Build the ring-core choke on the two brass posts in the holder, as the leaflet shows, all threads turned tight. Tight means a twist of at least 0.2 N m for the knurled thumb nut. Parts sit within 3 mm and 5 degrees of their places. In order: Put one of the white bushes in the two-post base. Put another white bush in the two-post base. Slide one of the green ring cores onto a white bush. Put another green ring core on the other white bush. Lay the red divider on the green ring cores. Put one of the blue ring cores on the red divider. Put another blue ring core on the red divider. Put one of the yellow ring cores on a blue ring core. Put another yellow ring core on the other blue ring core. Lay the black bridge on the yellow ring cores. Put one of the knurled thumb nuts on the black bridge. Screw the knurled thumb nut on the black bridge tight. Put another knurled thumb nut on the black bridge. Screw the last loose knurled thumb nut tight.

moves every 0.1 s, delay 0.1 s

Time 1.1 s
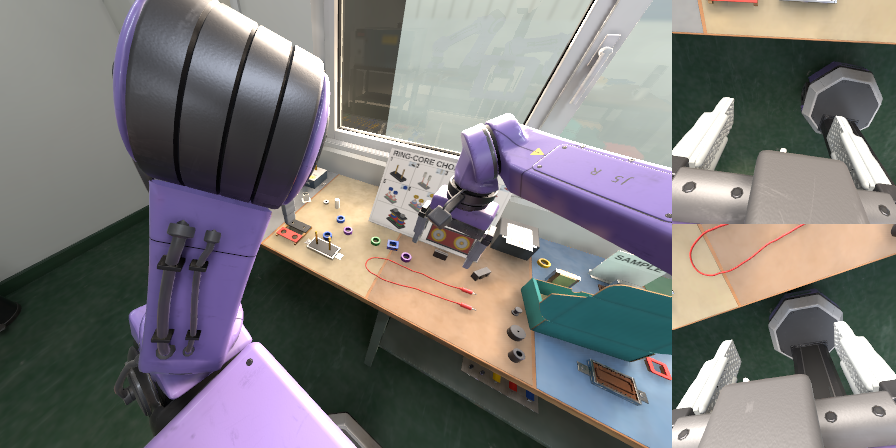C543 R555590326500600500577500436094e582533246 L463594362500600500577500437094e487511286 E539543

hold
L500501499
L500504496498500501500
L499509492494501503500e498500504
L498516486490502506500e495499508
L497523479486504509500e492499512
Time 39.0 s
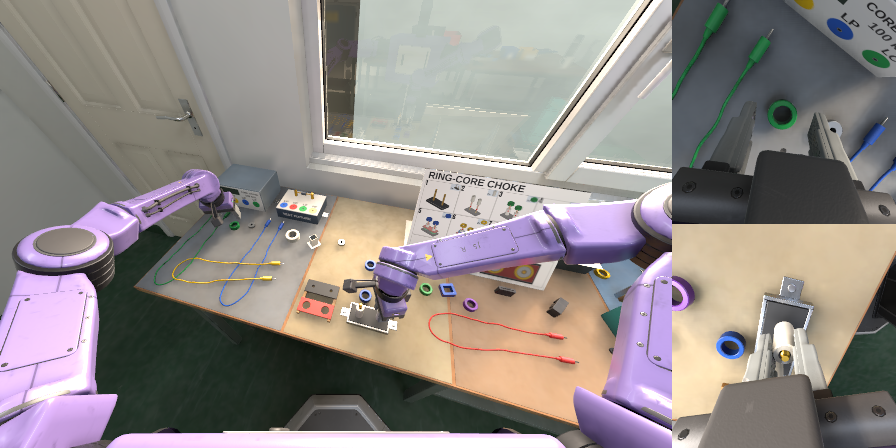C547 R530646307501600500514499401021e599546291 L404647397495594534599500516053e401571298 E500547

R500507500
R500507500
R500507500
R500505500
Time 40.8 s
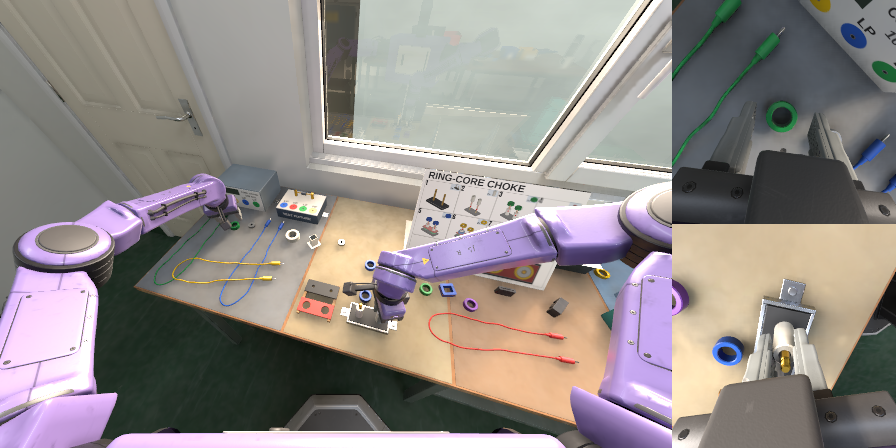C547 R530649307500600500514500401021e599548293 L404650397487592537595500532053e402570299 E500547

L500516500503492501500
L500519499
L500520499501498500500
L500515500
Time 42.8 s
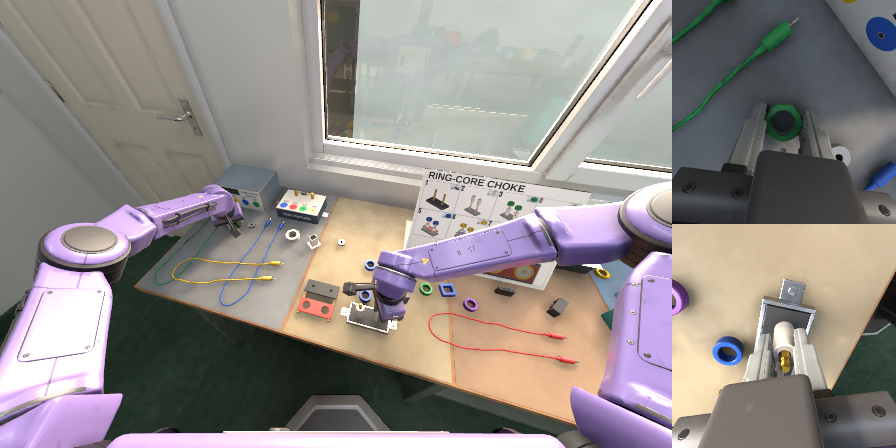C547 R530649307500600500514500401022e599548293 L404658397483591539591500541035e405572300 E500547

R500489499 L504459497e489477491
R502478500500500500503 L511449491500501500500e485470487
R508466503 L525451481500504500500
R517462510500500500505 L539460470500508500500
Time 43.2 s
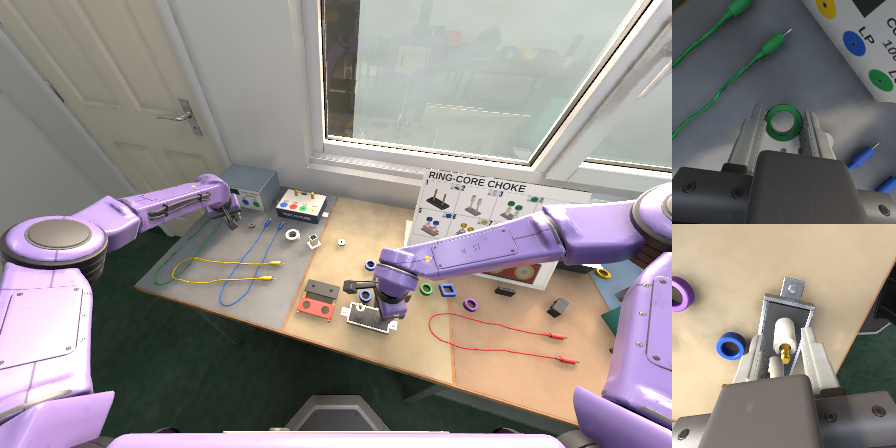C547 R531645307501600500514500401034e599546291 L406646396483590539591499541035e402566298 E500547

R533470519 L550474462499510500500
R546484527500500500505 L557485458499511500500e489475484
R555497533 L559493455499511500500
R559504535499500500504 L561497455499511500500
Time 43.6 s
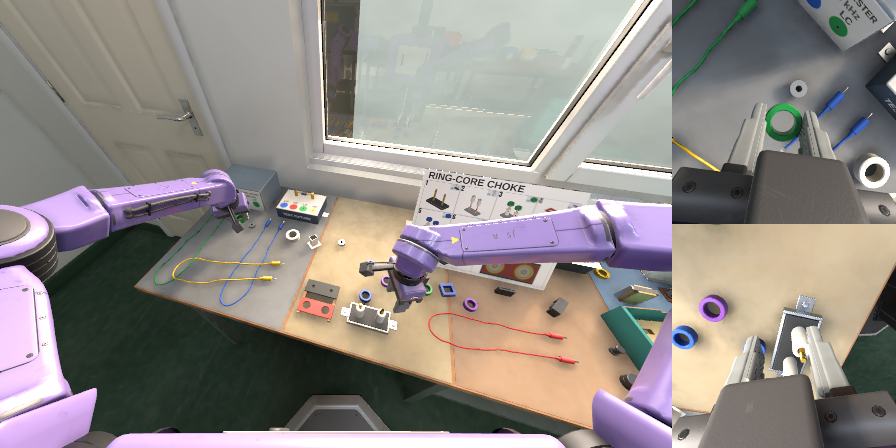C547 R541637314500600501514500401044e608543283 L421637385487590541595500531035e397556293 E500547

R561509536 L560498454500511500500
R560514535500500500504 L560498454500510500500e504484496
R554523532 L561498453499510500500e507486499
R545531527 L561498454499511500500
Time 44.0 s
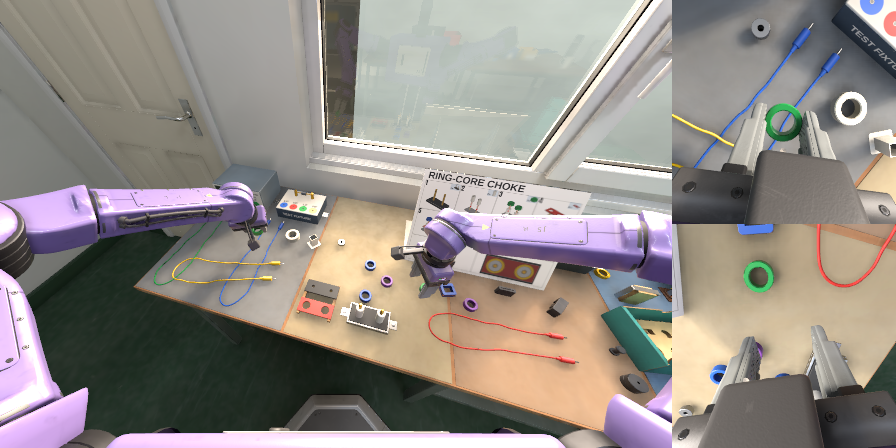C547 R559639325499600500514500401052e616547276 L440636370491590542598500520035e396549290 E500547

R531534518500500499500 L561497454499511500500
R517532509 L560498454500511500500
R507522503 L560497454500511500500e522486507
L560497454500511500500e524488509
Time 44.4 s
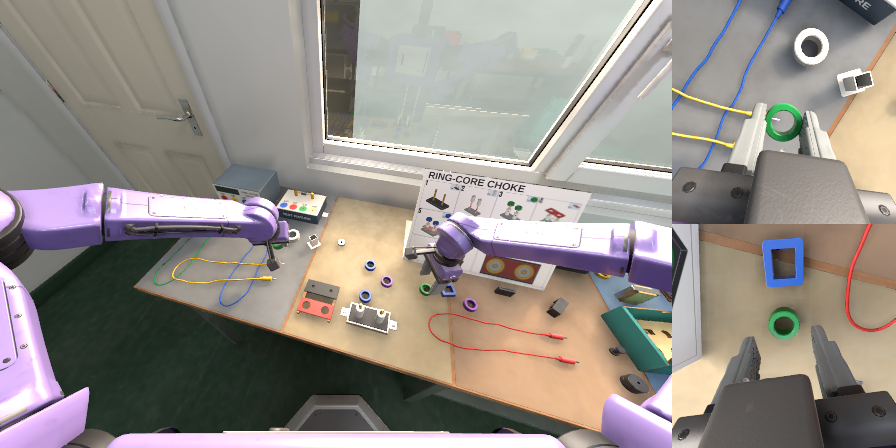C547 R569649330500600500514500401052e618552276 L459635356496590543600500509035e401544290 E500547

L560497454499511500500
L560497455499511499500
L560497455499511499500e536488510
L560497454500511499500e539490510
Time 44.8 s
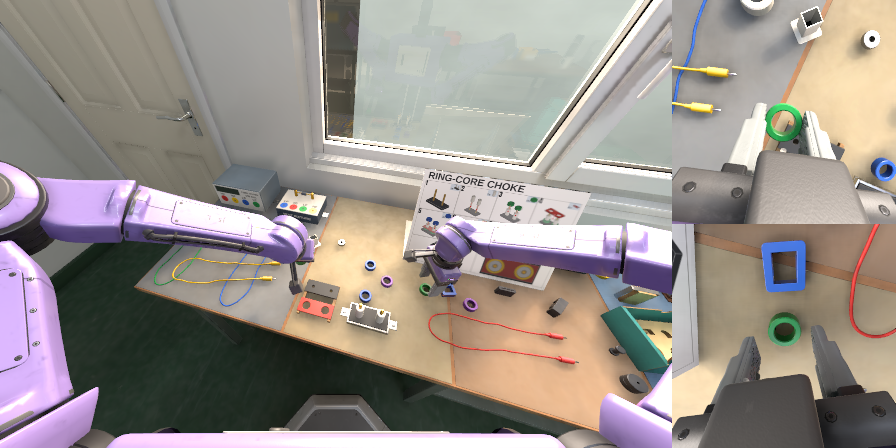C547 R569651330500600500514500401052e618553277 L478634342501591542600500497035e410540293 E500547

R500500500 L559498454500511500500e543491509
L559498454500510500500e546493509
L560498454500510500500
L559499455500509500500
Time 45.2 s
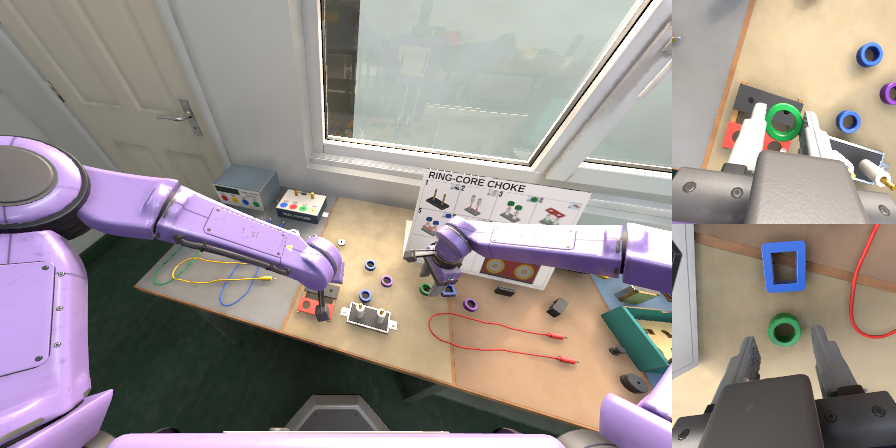C547 R569651330500600500514500401052e618553277 L497633327506590542599500485035e423537296 E500547

L555506458500509499500
L547514463499509499500e546507506
L532521474499507499500e534513508
L517524486e522515508
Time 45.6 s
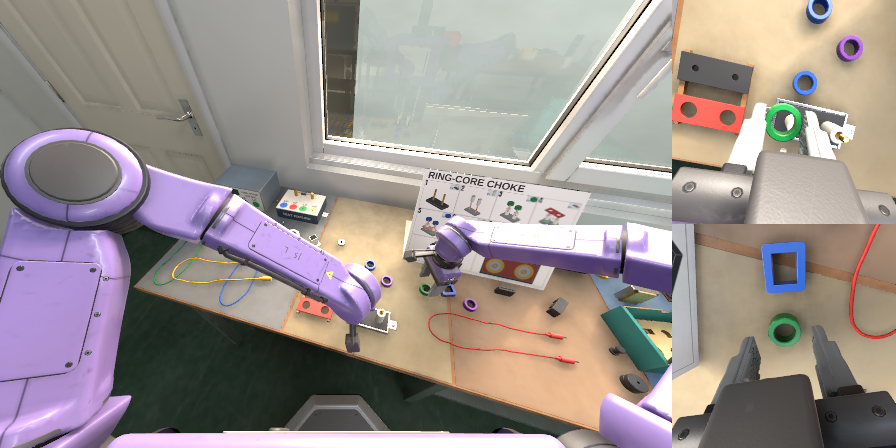C547 R569651331500600500514500401052e618553278 L514636314510591541597500476035e439536298 E500547

L507518495
hold
hold
hold
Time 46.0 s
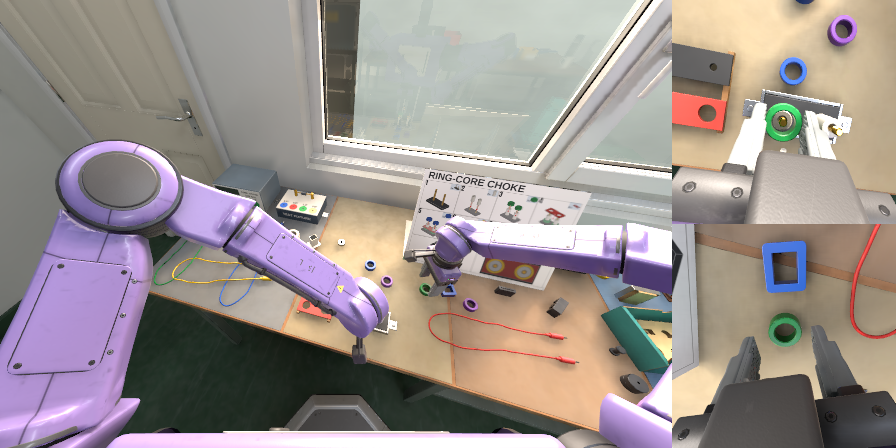C547 R569651330500600500514500401052e618553277 L517641312512591541596500474035e445539299 E500547

hold
L499501500
L499502500
L500504500
L500506500
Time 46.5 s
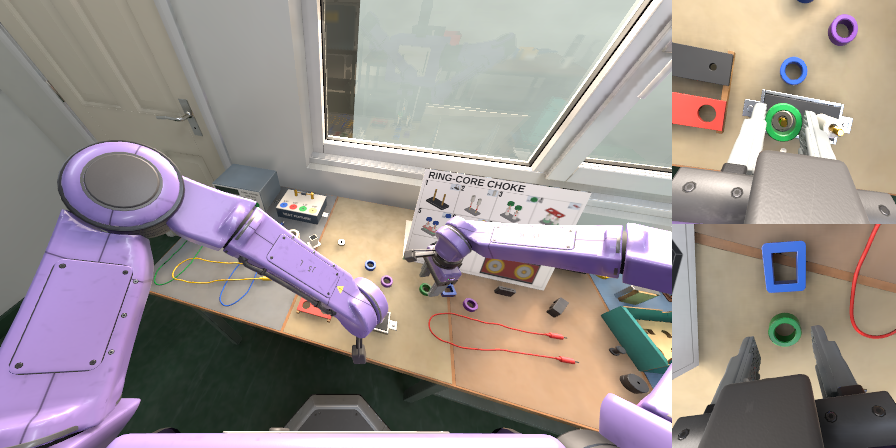C547 R569651330500600500514500401052e618553277 L517641312512591541596500474035e445540300 E500547

L500507500
L500507500
L500507500
L500508500
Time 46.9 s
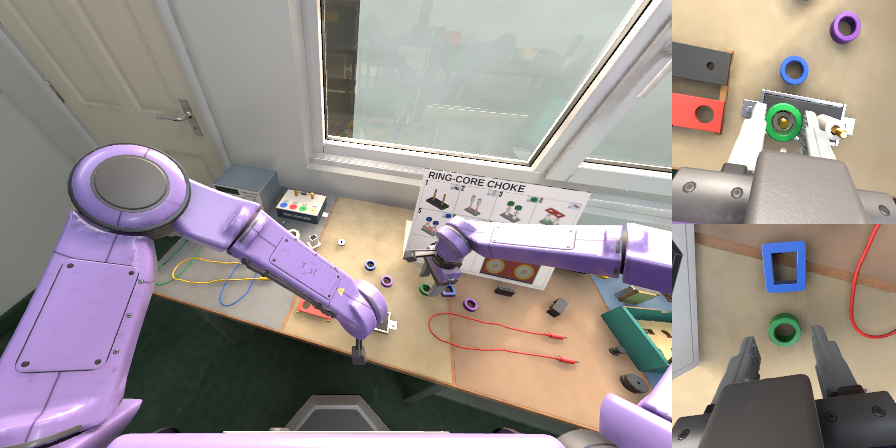C547 R569651330500600500514500401052e618553277 L517643312512591541596500473035e446541300 E500547

L500510500
L500512500
L499512500
L499514500
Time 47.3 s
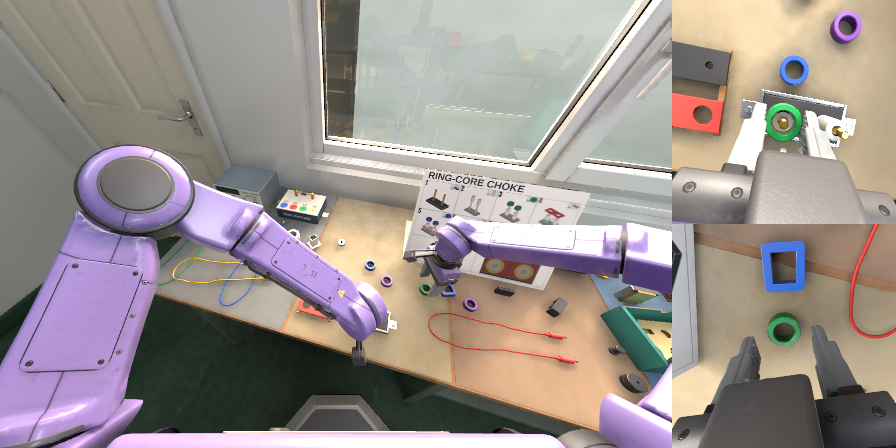C547 R569651331500600500514500401052e618553278 L517644312512590542596500474035e447541301 E500547

L499516500
L499517500
L500500501499500500500
hold
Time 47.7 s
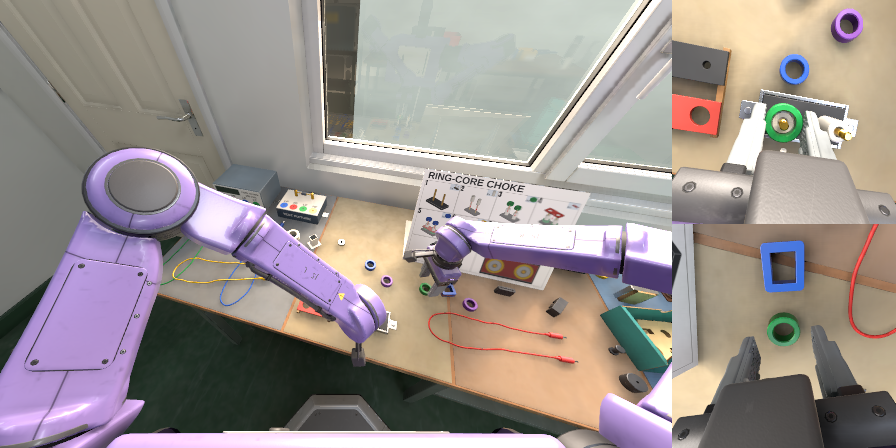C547 R569651331500600500514500401052e618553278 L517646313512590542596499473035e448542301 E500547

hold
hold
hold
hold
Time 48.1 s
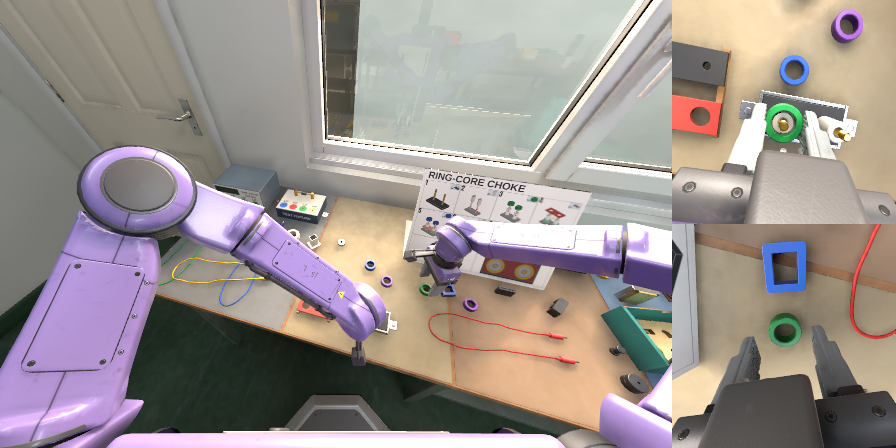C547 R569651330500600500514500401052e618553277 L517645312512590541596499473035e448541300 E500547

hold
L499500500500500501510
L499500499499500501508
hold
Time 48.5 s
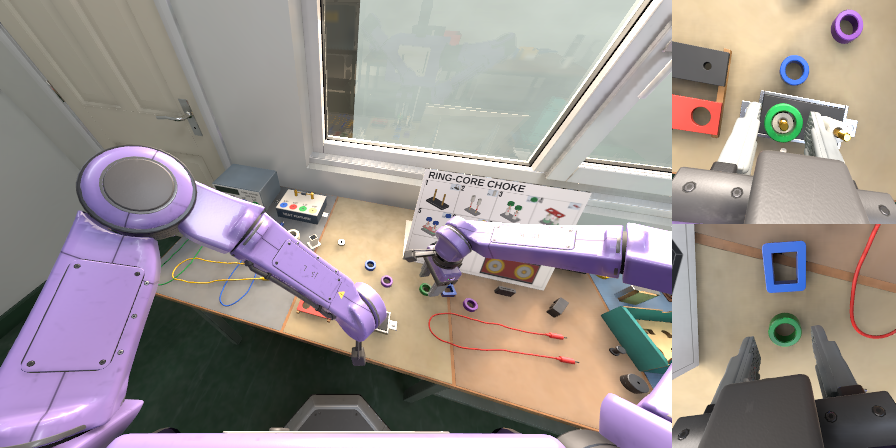C547 R569651330500600500514500401052e618553277 L517645312512590541596500473045e448541300 E500547

hold
hold
L500499500496500501500
L500498500491500502500
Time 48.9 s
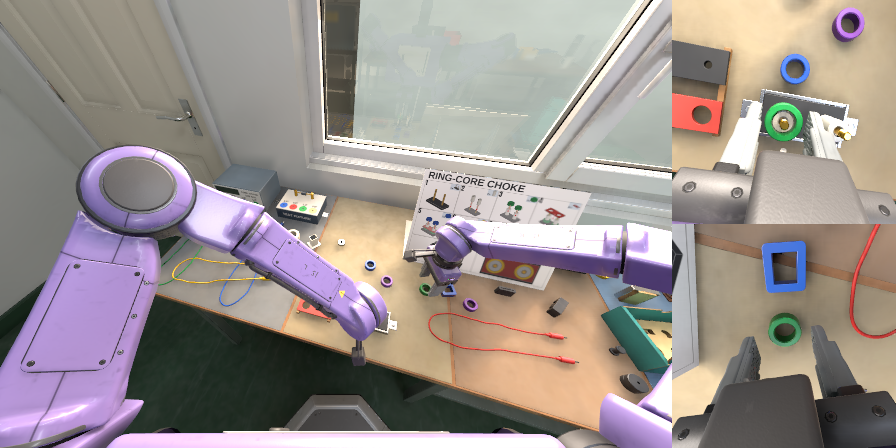C547 R569651330500600500514500401052e618553277 L517645312511591540596500473043e448541300 E500547

L499497500485500504500
L499496499481500505500e486513508
L500495499478500506500e486519510
L500495498477500506500e489520510
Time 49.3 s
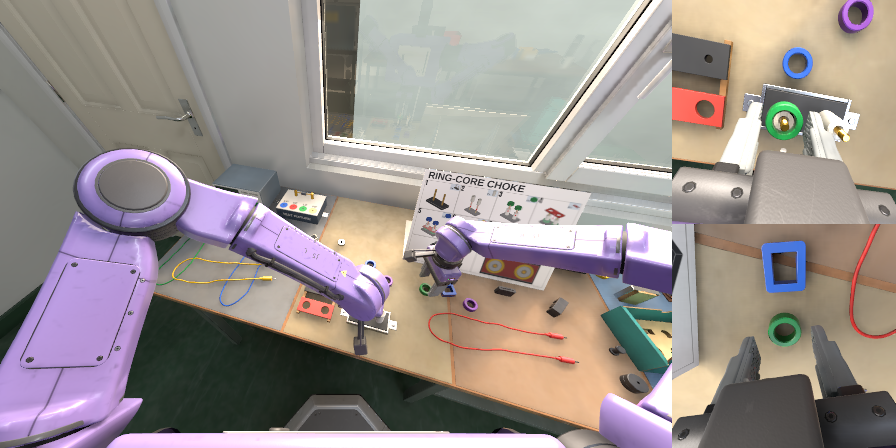C547 R569651330500600500514500401052e618553277 L517644312507596526596500474043e445543301 E500547

L500495498478500506500
L500495498482500505500
L500496499488500503500
L500498499
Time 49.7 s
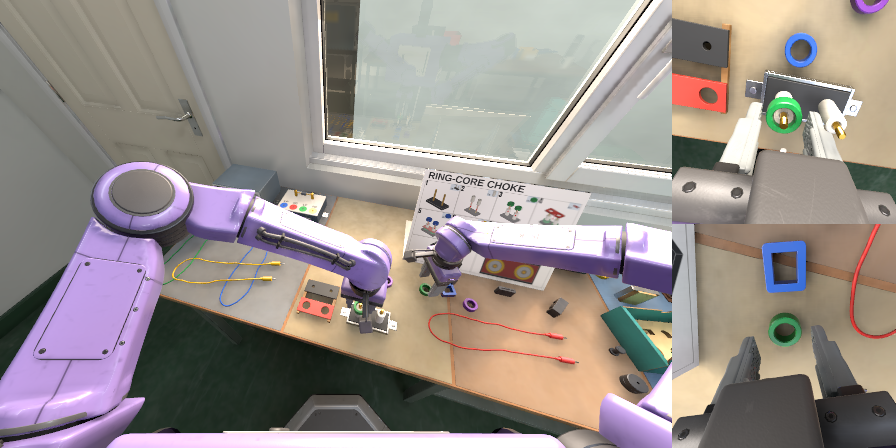C547 R569651330500600500514500401052e618553277 L517643311501600504596500474043e442549304 E500547

hold
L500500500499500500482
hold
hold
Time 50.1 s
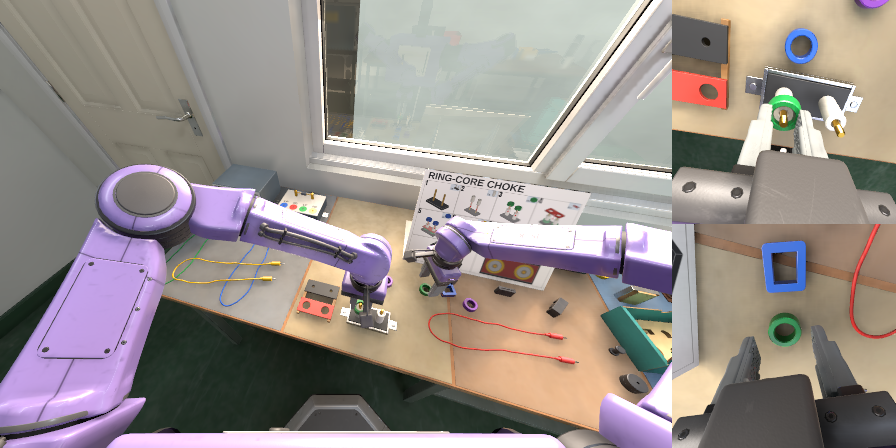C547 R569651330500600500514500401052e618553277 L517643311500600500596500474025e442550305 E500547

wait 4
L500502500
L500505500
L500507500
L499507500
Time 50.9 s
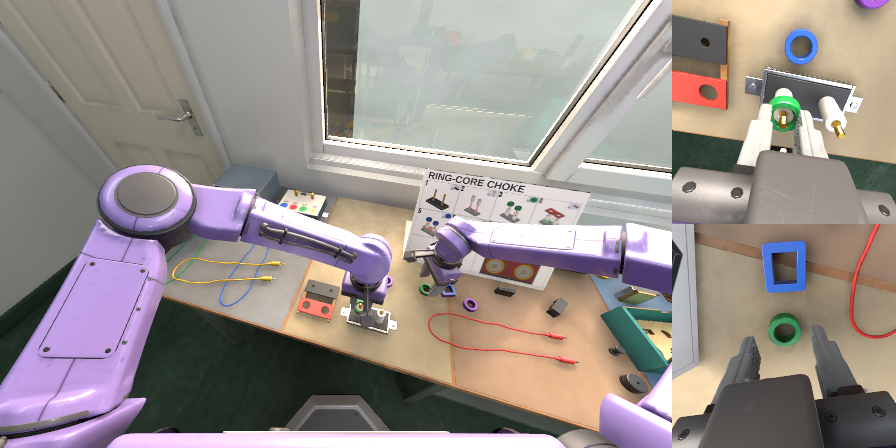C547 R569651330500600500514500401052e618553277 L517643311500600500596500474025e442550305 E500547

L499509499
L499511500
L499513500
L499516500
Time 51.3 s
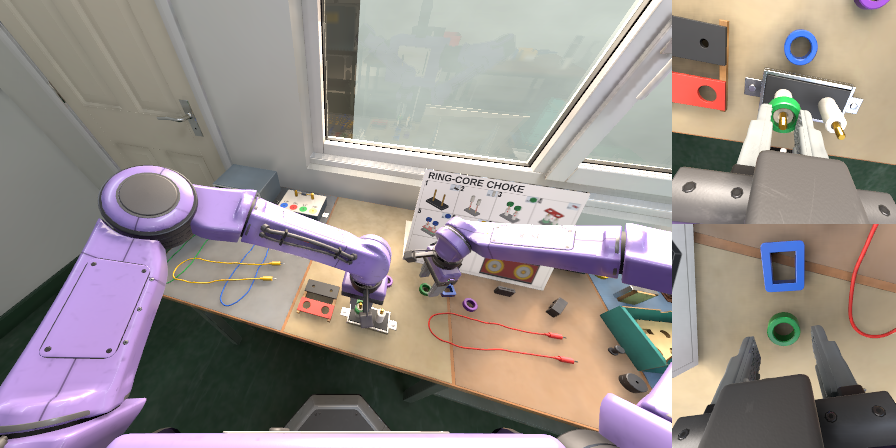C547 R569651331500600500514500401052e618553278 L517644312501600500596500474025e443550305 E500547

L499518500
L499519500
L499519500
L499519500e501513504
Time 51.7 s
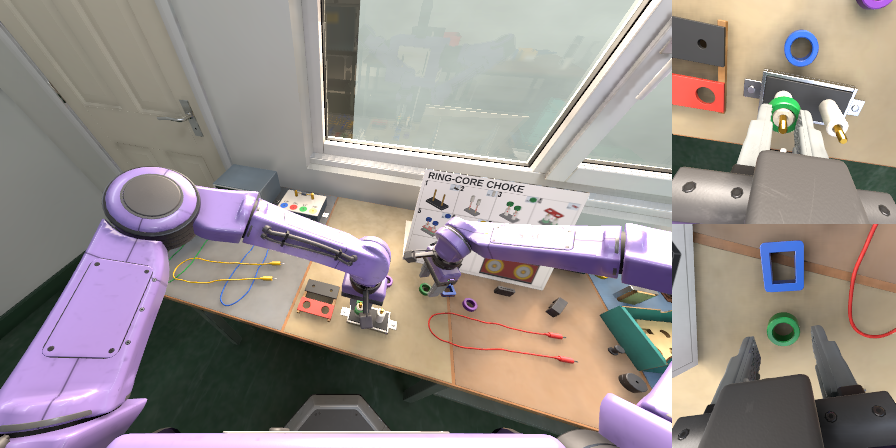C547 R569651331500600500514500401052e618554278 L517645312500600500596500474025e443551306 E500547

L499518500
L499518500
L499518500
L499519500
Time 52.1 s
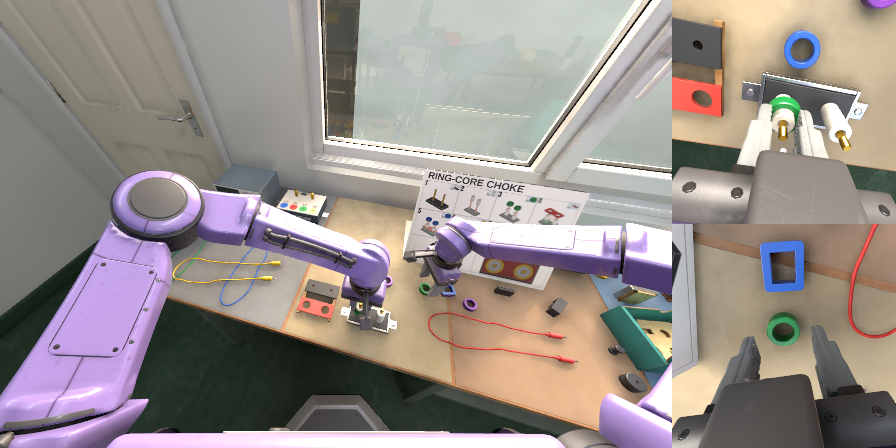C547 R569651331500600500514500401052e618553278 L517647312500600500596500474025e443553306 E500547

L499519500
L499519500
L499519500
L499519500
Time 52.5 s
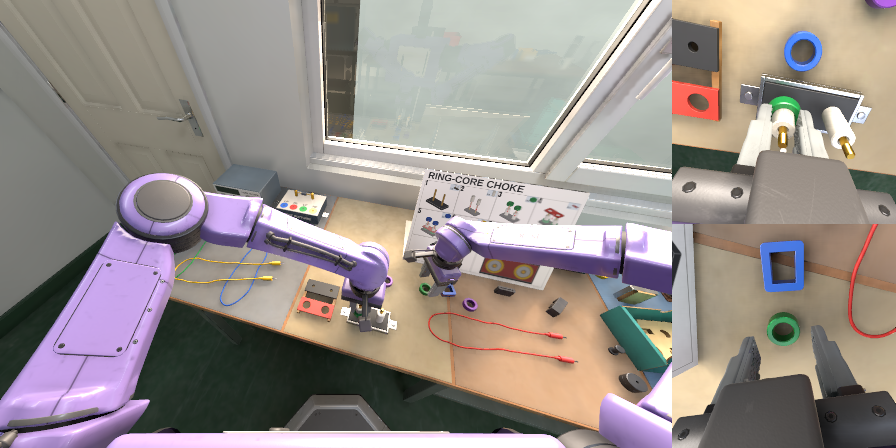C547 R569651331500600500514500401052e618553278 L517650312500600500596500474025e444554307 E500547

L499518500
L499518500
L499518500
L499518500
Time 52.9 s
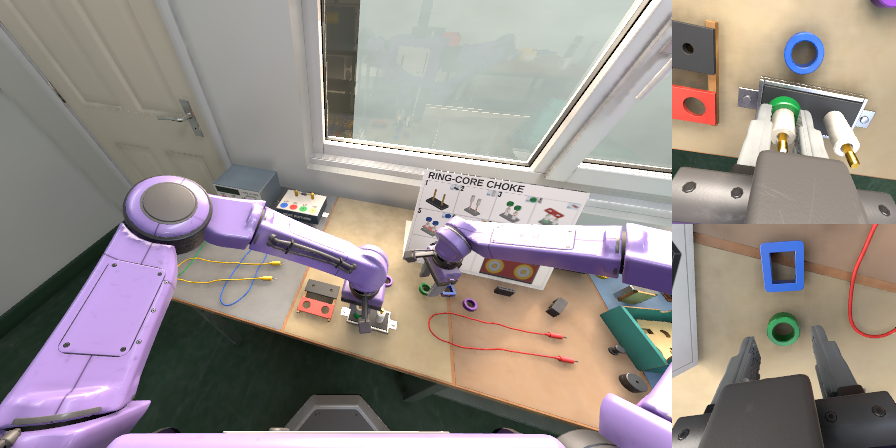C547 R569651331500600500514500401052e618553278 L517652312500600500596500474025e445555307 E500547

L499517500
hold
hold
L500501501
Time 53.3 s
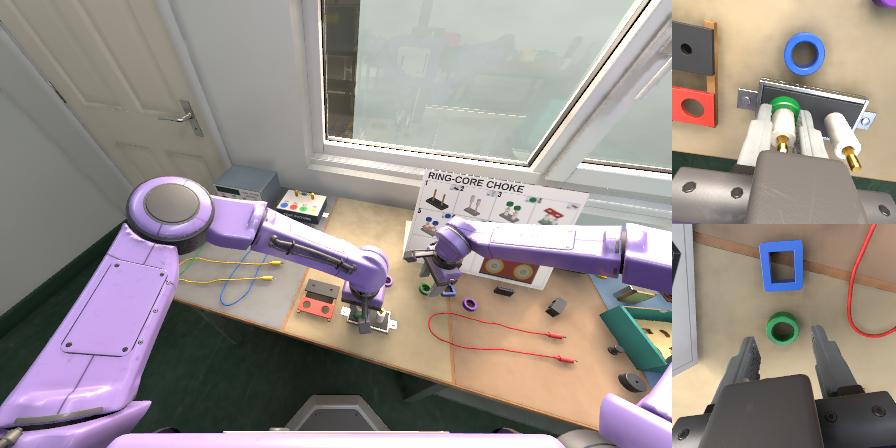C547 R569651331500600500514500401052e618553279 L517653313500600501596500474025e445556307 E500547

hold
hold
hold
hold
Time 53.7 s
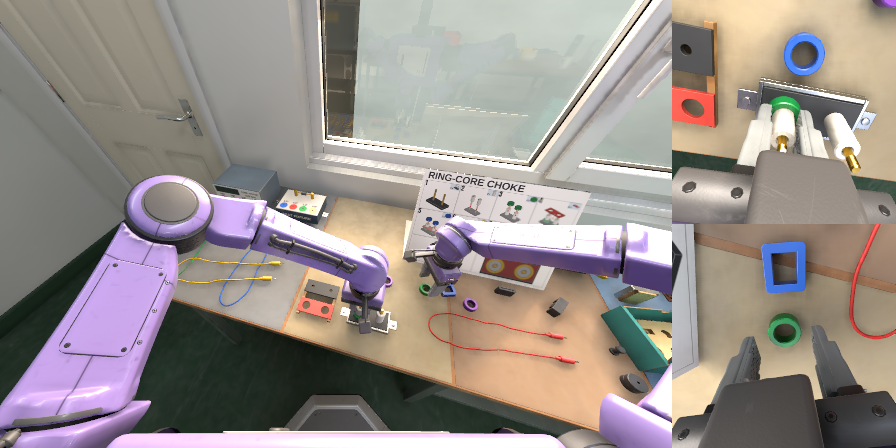C547 R569651330500600500514500401052e618553277 L517652312500600500596500473025e445555306 E500547

hold
R500508500 L499501499
R500516499
R500522499
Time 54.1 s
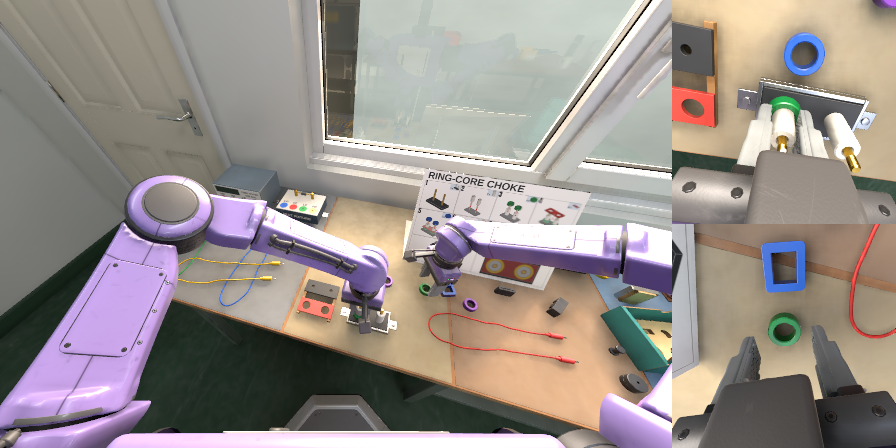C547 R569652331500600500514500401052e618553278 L517652312500600500596500474025e445555306 E500547

R500522499
R500516499
hold
hold
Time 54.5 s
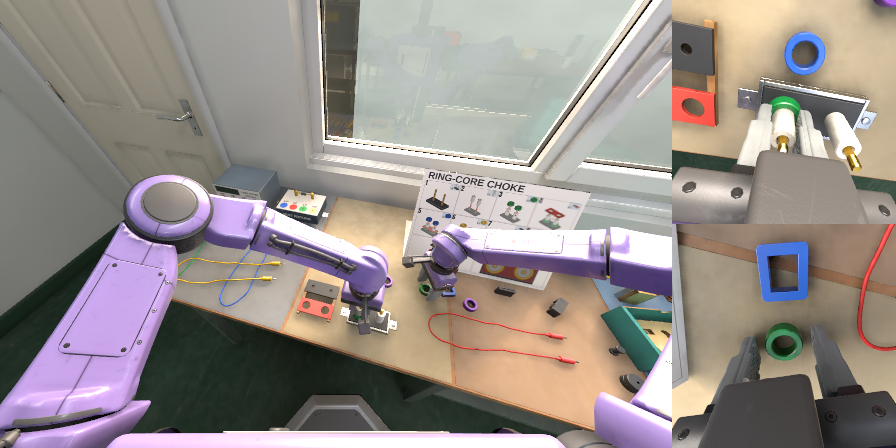C547 R569658330500600500514500401052e617556280 L517652311500600500596500474025e445555306 E500547

R500501500500500500460
R500500500500500500460
R500500500500500500460
R499500500500500500490
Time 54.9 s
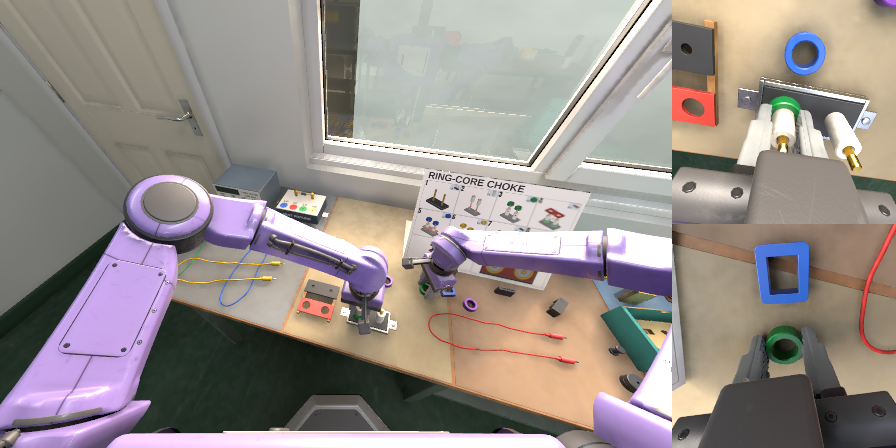C547 R569659330500600500514500401034e617556280 L517652311500600500596500474025e445555306 E500547

R499500500500500500490
R499500500500500500490
R500500500
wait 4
L500501500500500500520
hold
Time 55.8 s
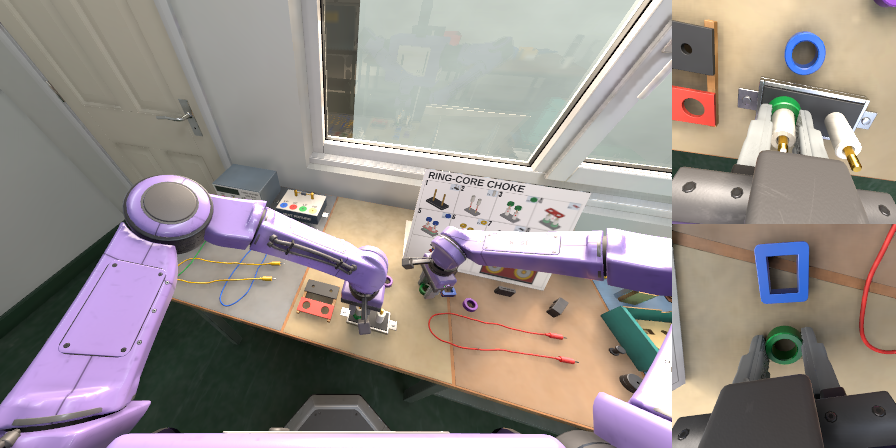C547 R569659330500600500514500401034e617556280 L517652311500600500596500474025e445555306 E500547

hold
hold
R500494500 L500494500
R500482500 L500483500
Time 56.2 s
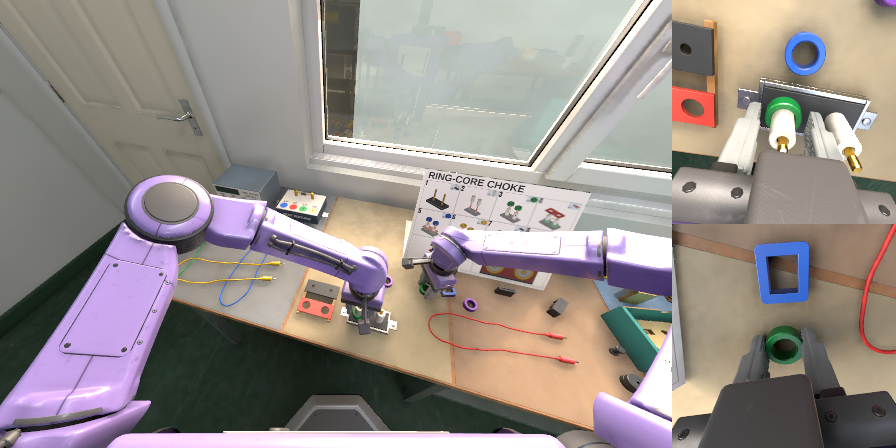C547 R569659330500600500514500401034e617556280 L517653311500600500596500474045e445555306 E500547

R498465499 L498468501500502500500e489485496
R495449497 L496455502500505500500e484480494
R486442491 L487453506500515500500e474483494
R472444483 L474462514500529500500e463492496
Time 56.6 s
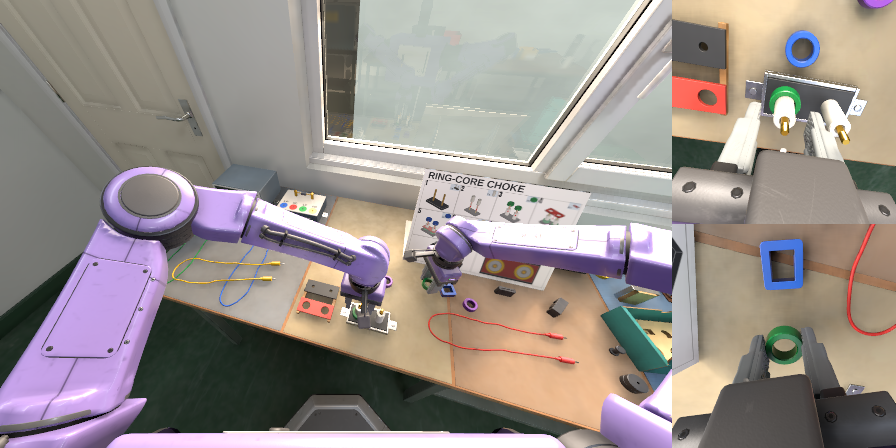C547 R568648330500600500514500401034e618553277 L516643312500600500596500471045e442551305 E500547

R457456474 L460474522500541500503e451505498
R445472468 L449484529500546500500e443515498
R438486464 L443490532500548500500e441519495
R435495462 L441493533500550501500e444521492
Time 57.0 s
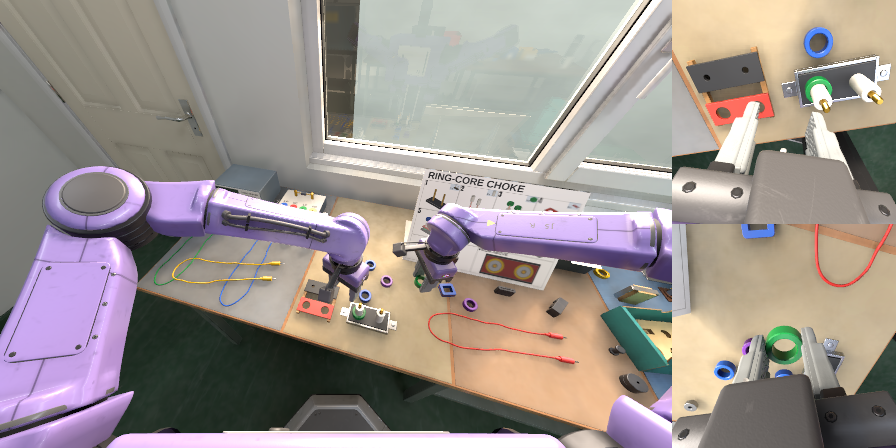C547 R555634322500600500514500401034e616546274 L504634319501600500575500434048e428550304 E500547

R437502462 L442494532500552501500e448522489
R441510463 L443495532501553501500e452522487
R453519470 L444495531501552501500e456522485
R470526481 L445495530500551501503e461519484
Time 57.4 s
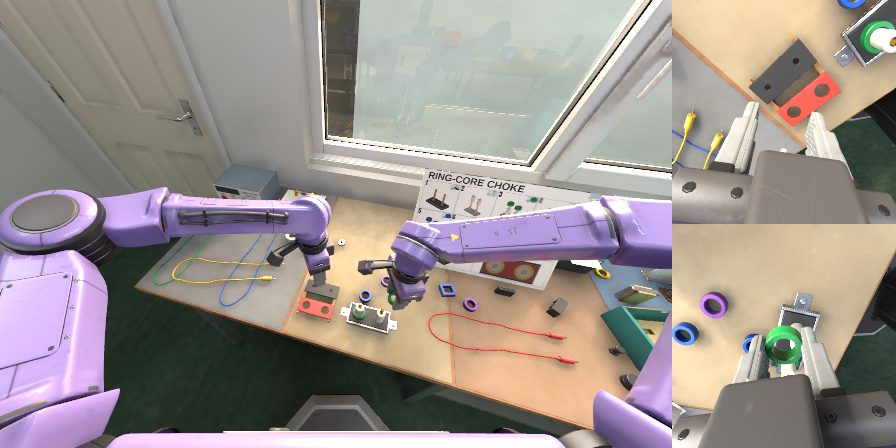C547 R536635311501600500514500401034e607542283 L486632329501600500528500404048e411557301 E500547

R485525491 L451496527500545501500e468517485
R494517497 L461496522500537501500e476514488
L474498515500525501500
L486498508500515500500
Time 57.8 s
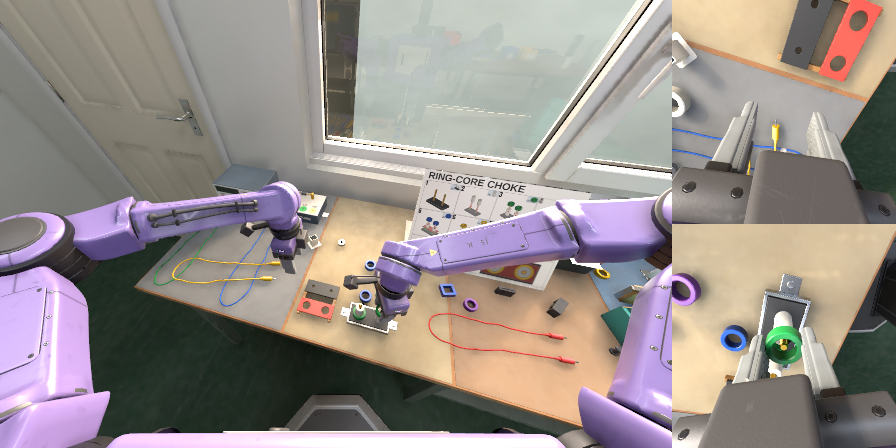C547 R530642307500600500514500401034e601544289 L471631337500600500481500402051e400563296 E500547

hold
hold
hold
L500500500
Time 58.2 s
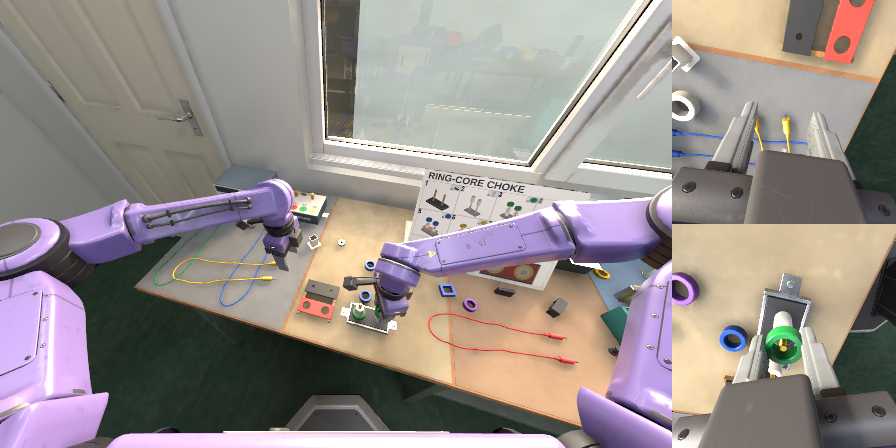C547 R530643307500600500514500401034e600545290 L469631339500600500472500404051e398565295 E500547

hold
R500501500
R500503500
R501505501
R501507500
R500507500
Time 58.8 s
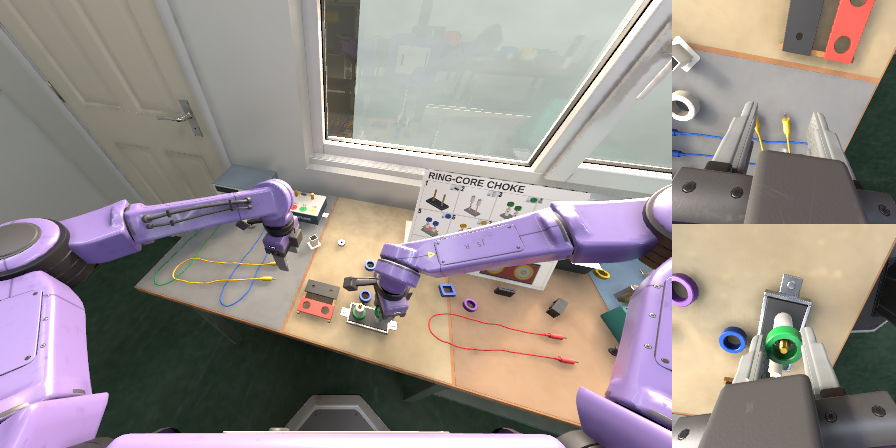C547 R530644307500600500514500401034e600545290 L469631339500600500472500404051e398565295 E500547

R500507500
R500507500
R500507500
R500507500
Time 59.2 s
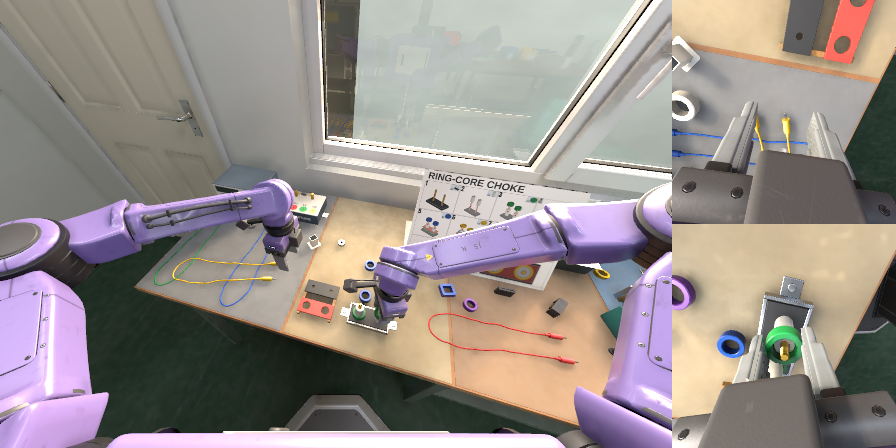C547 R530646307500600500514500401034e600546291 L469631339500600500472500404051e398565295 E500547

R500507500
R500508500
R500508500
R500508500
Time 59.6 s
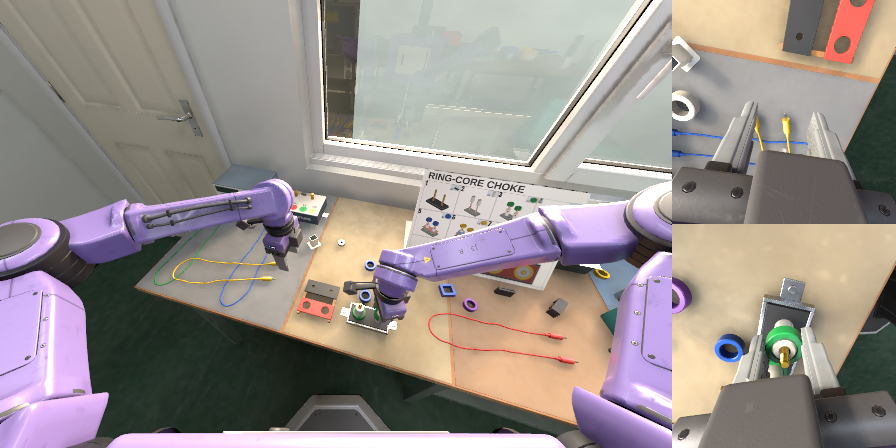C547 R530649307500600500514500401034e599547292 L469631339500600500472500404051e398565295 E500547

R500507500
R500507500
R500507500
R500507500
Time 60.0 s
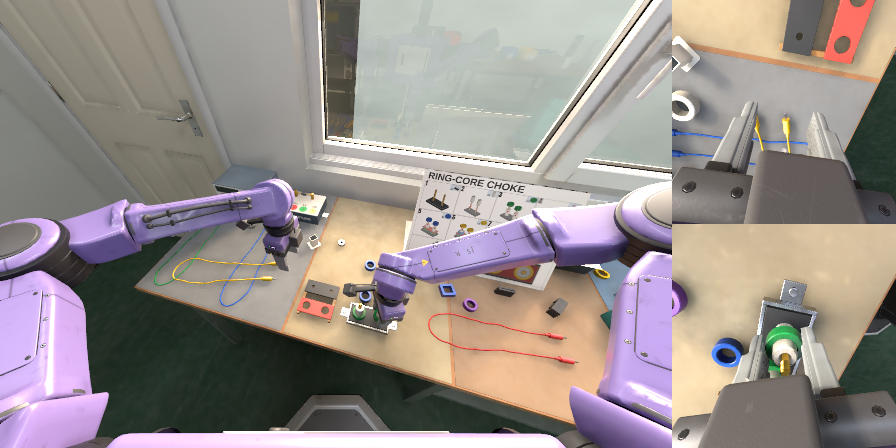C547 R530651307500600500514500401034e598548293 L469631339500600500472500404051e398565295 E500547

R500507500
R500507500
R500507500
R500507499
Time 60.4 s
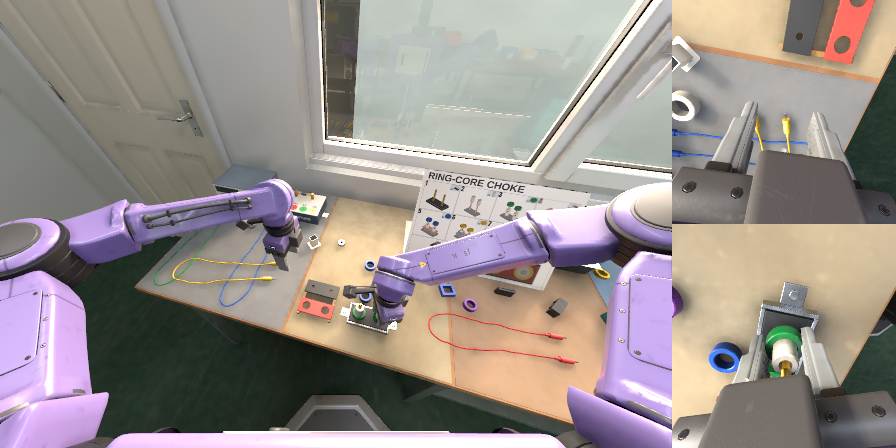C547 R530653308500600500514500401034e598550294 L469631339500600500472500404051e398565295 E500547

R500507499
R500510499
R500512499
R500514499
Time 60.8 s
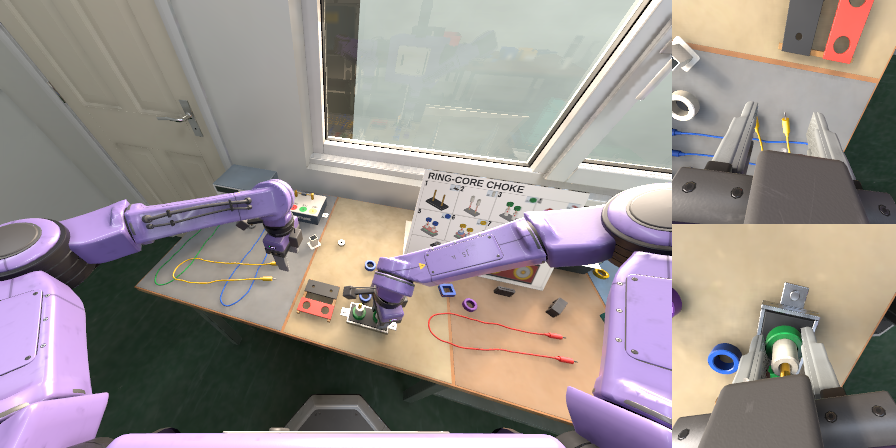C547 R530654308500600500514500401034e597550295 L469631339500600500472500404051e398565296 E500547

R501514500
R501513500
hold
R500500500
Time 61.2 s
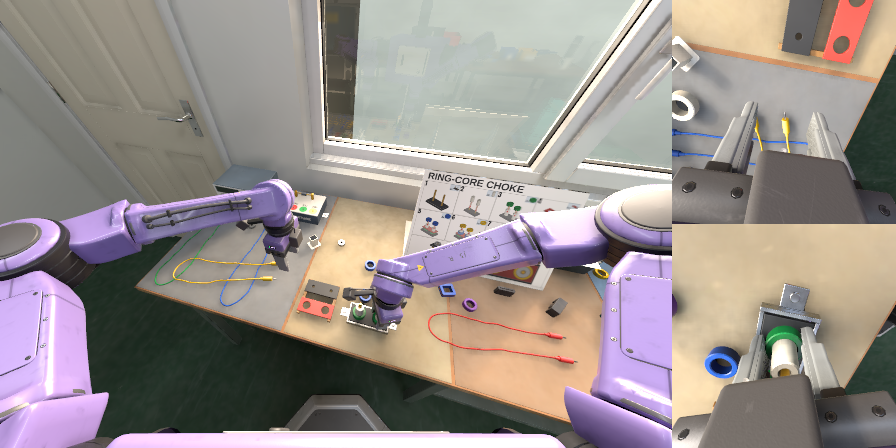C547 R530656308500600500514500401034e597551296 L469631339500600500472500404051e398565296 E500547

hold
hold
hold
hold
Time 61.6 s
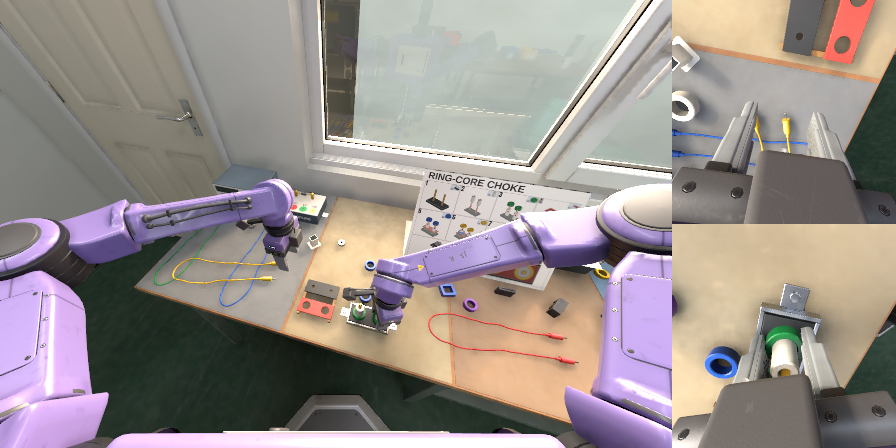C547 R530655307500600500514500401034e597551295 L469631339500600500472500404051e398565295 E500547

L500500500
R501500500500500500511 L503503497
L507507491
R501494500 L514513482
R500483499 L521519473
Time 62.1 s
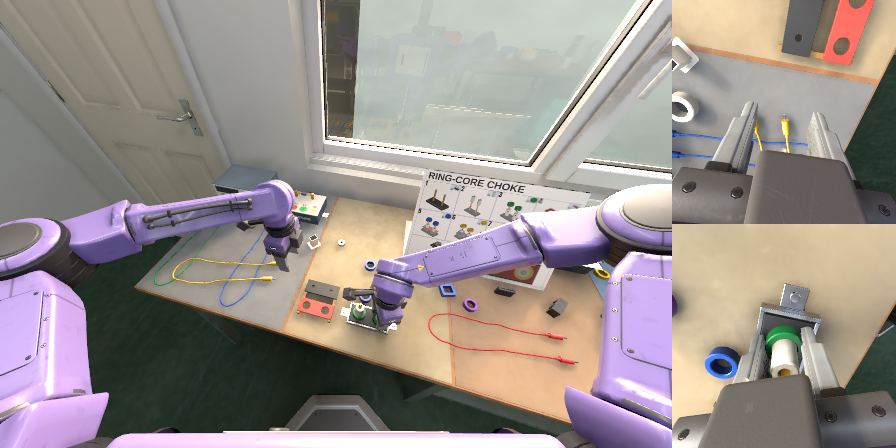C547 R530656308500600500514500401034e597551295 L470631338500600500472500404051e398565296 E500547

R500467500 L527524465
R500451500 L531527460e514508510
R509447507 L532528459e515511511
R524453519 L531528460e518513512
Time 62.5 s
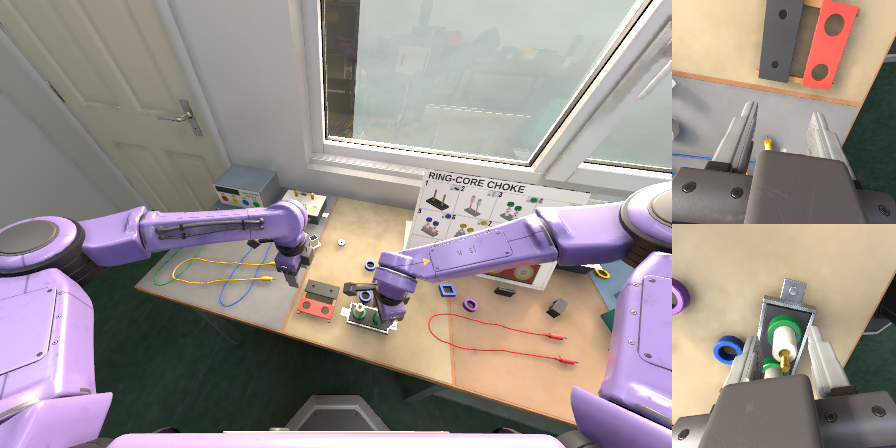C547 R530647308500600500514500401045e599547292 L477638329500600500472500404051e401566298 E500547

R539466532500500500503 L525526467
R549478541 L518523477
R554486544 L511518487
R556491546
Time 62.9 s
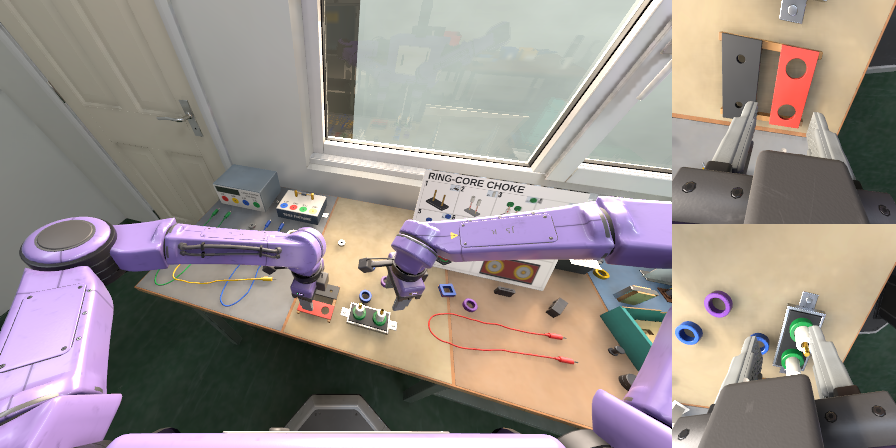C547 R540635316499600500514501401048e608543282 L485647318500600500472500404051e406570301 E500547

R556492546500500499503
R556493545
R550494540
R541496532
